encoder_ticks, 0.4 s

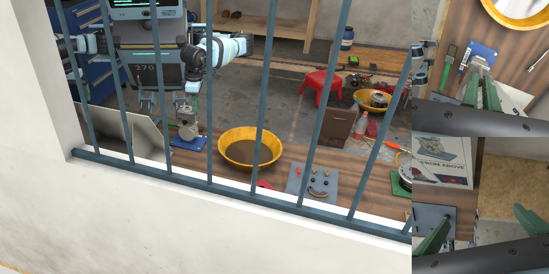R joints 140 54 -88 104 -76 103 -127, 496 -284 167, -1 -1 -100, 0 -100 1, 110. L joints 142 34 -95 78 104 -99 -54, 595 220 177, 0 0 -100, 99 -15 0, 9. Torso joints 306. Base. Camera 1686 266 846, -80 0 -60, 0 100 -1
3638,2657,1049,3236,1181,3220,598,110,3668,2433,969,2939,3231,926,1435,9,306,0,0,2048

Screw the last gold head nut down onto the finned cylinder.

3640,2658,1050,3237,1182,3221,598,110,3649,2426,998,2927,3214,912,839,0,306,0,0,2048
